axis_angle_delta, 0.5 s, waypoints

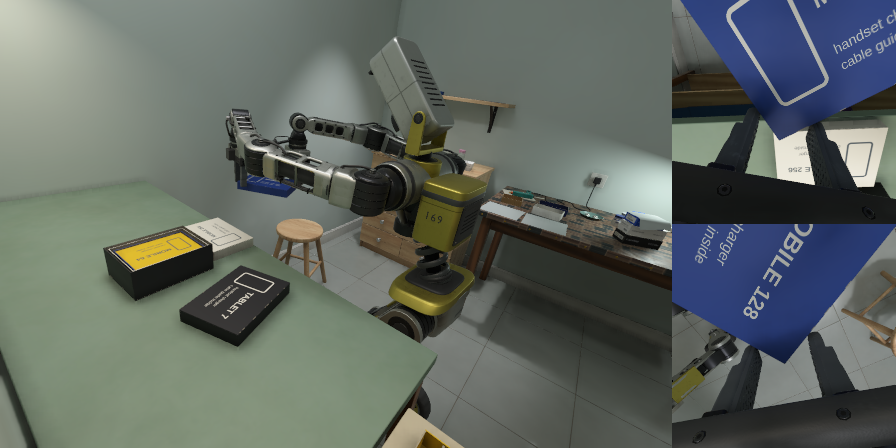R 513 31 159, 0 0 -100, 98 -21 0, 44. L 596 212 158, 0 0 -100, -98 21 0, 44. Base. Camera -357 817 526, 58 -70 -41, -73 -67 11

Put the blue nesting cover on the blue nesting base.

right position: 0.0 0.2 0.1; rotation: 0.60 -0.55 -0.59 0.4; gripper: 4.4
left position: -0.1 -0.1 0.1; rotation: -0.72 0.29 -0.63 0.6; gripper: 4.4
base: 4.8 0.0 0.0
